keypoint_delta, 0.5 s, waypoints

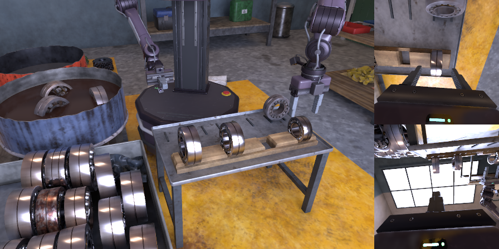R -93 432 998, 28 0 -96, 96 0 28, 0. L 379 442 801, 0 100 0, 97 0 26, 76. Base. Camera 872, -1 52 85, 100 1 0

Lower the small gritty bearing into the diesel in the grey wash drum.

R500500500496500498505500501 L491468537504500468499501534 B500500500
